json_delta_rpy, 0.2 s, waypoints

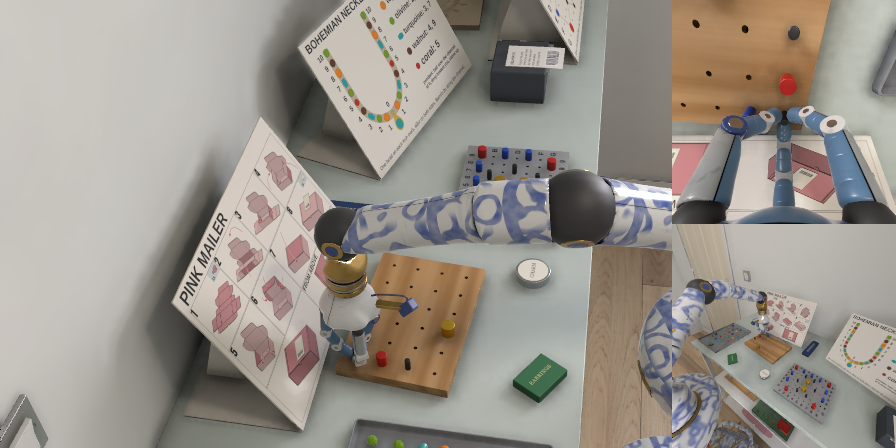R 654 -58 858, 1 -1 -100, 74 67 0, 7, tips 0 -11 147, 11 6 147, -10 5 147. Camera 641 924 2017, 1 -74 -67, -99 7 -10

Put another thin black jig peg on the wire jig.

{"arm": {"position": {"x": 0.1, "y": 0.0, "z": 6.3}, "rotation": {"roll": 0.1, "pitch": 0.3, "yaw": 0.1}, "grip": 0.00, "thumb": {"thumb_x": 0.0, "thumb_y": 8.9, "thumb_z": -4.4}, "index": {"index_x": -11.7, "index_y": -7.2, "index_z": -6.3}, "middle": {"middle_x": 12.6, "middle_y": -7.3, "middle_z": -7.2}}}
